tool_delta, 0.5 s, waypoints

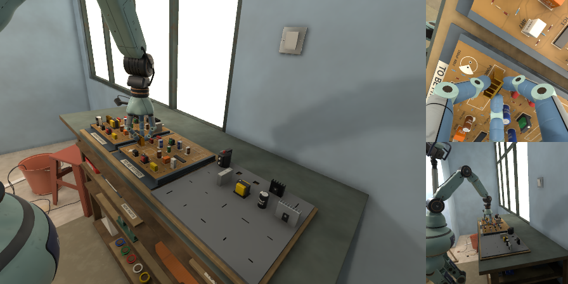R -237 324 696, -2 100 -2, 69 3 73, 18, tips 0 -18 147, 13 8 147, -15 8 146. Base. Camera 1197, 4 42 91, 100 -9 0

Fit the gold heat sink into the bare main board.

R500500506500500500503t500498500i502501500m498502500 B500500500
